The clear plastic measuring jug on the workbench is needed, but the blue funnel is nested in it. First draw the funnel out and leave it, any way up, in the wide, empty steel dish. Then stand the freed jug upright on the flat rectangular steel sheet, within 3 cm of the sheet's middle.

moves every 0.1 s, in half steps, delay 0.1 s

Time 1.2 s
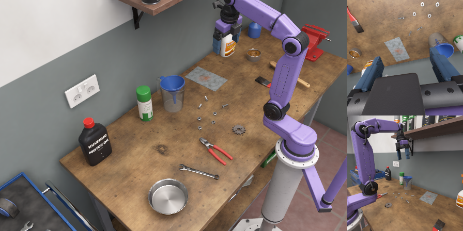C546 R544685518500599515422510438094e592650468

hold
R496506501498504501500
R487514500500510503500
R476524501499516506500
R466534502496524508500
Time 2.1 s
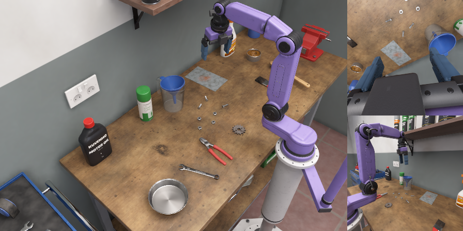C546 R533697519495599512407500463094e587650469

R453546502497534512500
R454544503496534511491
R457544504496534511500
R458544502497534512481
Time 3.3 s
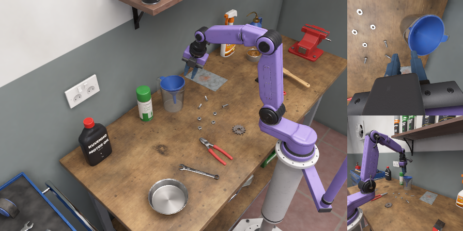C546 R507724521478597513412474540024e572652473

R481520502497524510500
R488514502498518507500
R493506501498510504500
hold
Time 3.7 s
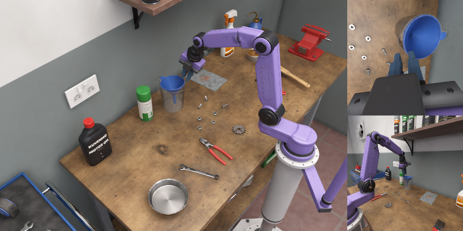C546 R503728521474595515422470555015e569653473

R500500500
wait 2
R498510501502496499500
R492526503503492498500
R488540504503490498500
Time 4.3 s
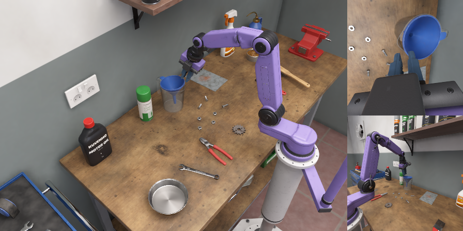C546 R503728521474595515422470554015e569653474

R487548506503492498500
R487544506502496499500
R490532503
R495518504
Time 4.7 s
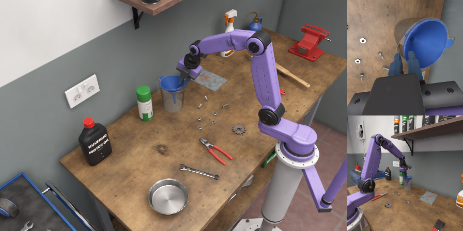C546 R500738522475595515418470549015e564655477

R498508501
hold
R500498500500500500485
hold
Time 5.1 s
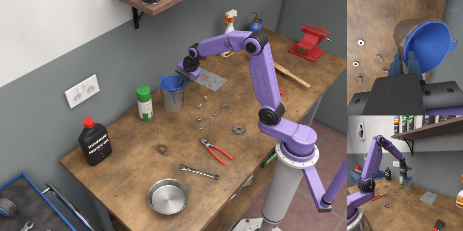C546 R499740523474595515418470549015e562656478

hold
hold
hold
hold
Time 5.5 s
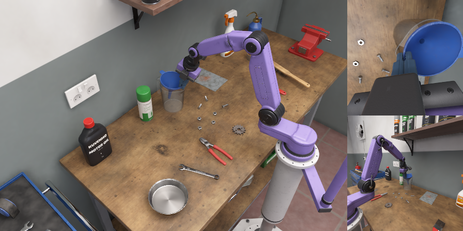C546 R499740523474595515418470549005e562656478

R503482495
R507462489
R509436483
R511416476
R511404468497502500500
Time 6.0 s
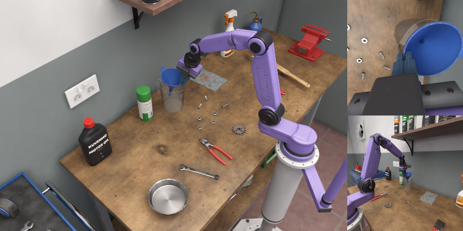C546 R501732521474595515418470549005e566654475

R506406462493508498500
R498424456485516497500
R488448453478524495500
R484468454477528493500
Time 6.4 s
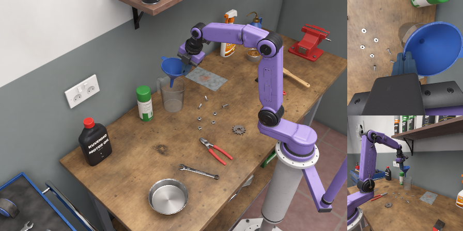C546 R502713512477597511421474556005e571652468

R481482457475528491500
R481490457475528494500
R483496452475528494500
R484500444477528493500
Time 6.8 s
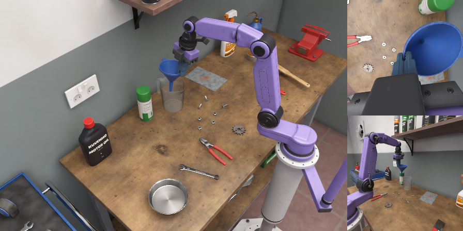C546 R498707502483599498434491575005e566653469

R481506434477526493500
R481512421475526494500
R482520410475528494500
R481524402475528494500
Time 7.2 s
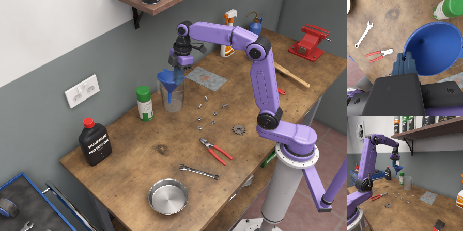C546 R494709488486597483451509587005e562654466

R482526400475528494500
R483528398477528493500
R483528398477526493500
R484530400475526494500
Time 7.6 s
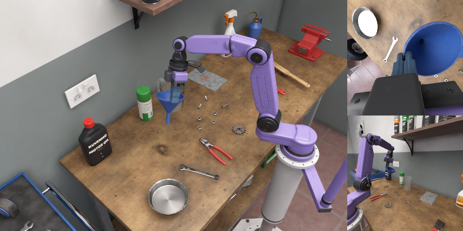C546 R491715466486594468472527592005e561653460

R486530402475528494500
R487530400475528494500
R489532399477528493500
R490534401477528493500
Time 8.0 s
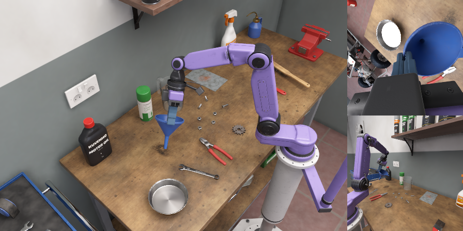C546 R487721443482587454493545589005e561653453

R490534401475526494500
R491534402475526494500
R493536401477528493500
R494534405477526493500
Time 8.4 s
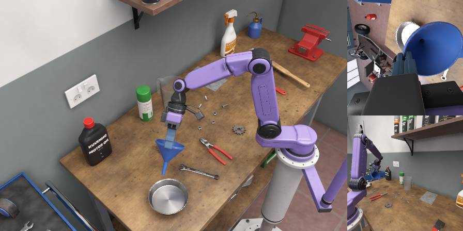C546 R485729421476579443513561578005e559653447

R496532414478522495500
R496524434485518497500
R498516456490512497500
R499506480494506499500
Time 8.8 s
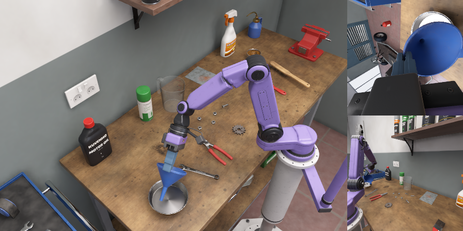C546 R484736403468571437529571565005e555654440

R501502494
hold
hold
R500510500
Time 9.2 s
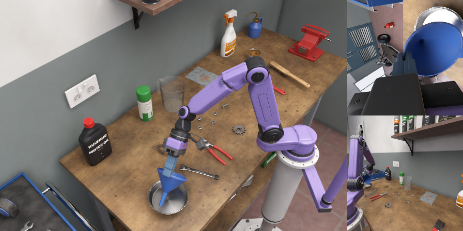C546 R484737400467569436531572562005e555654439

R500520500
R500526500
R501524502
R501522502
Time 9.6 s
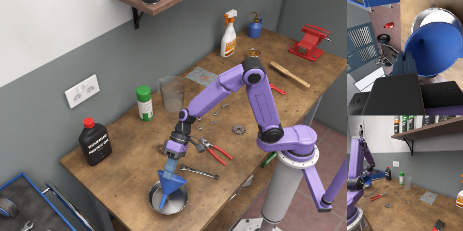C546 R484741400467569436531572562005e552655439

R500518500499500498519
hold
hold
R500500500
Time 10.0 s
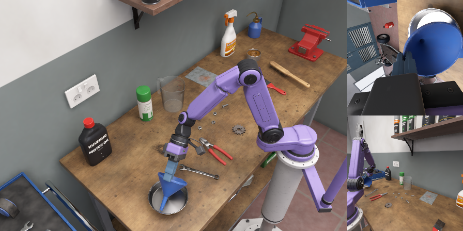C546 R484744400467569435531572562005e550656439

hold
hold
hold
hold
